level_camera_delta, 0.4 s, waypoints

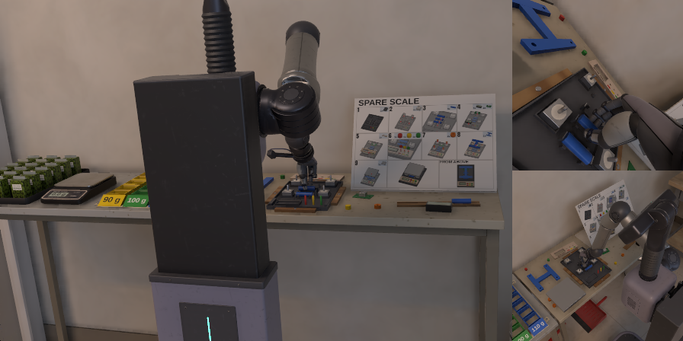R 112 518 1754, 0 100 0, 36 0 93, 10, tips 12 28 104, 19 49 105, 5 51 105, -8 36 46. Base. Camera 550, -2 25 97, 100 8 0

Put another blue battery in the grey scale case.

R500504499500500500490t500511497i499493498m500497499r500500500 B500500500
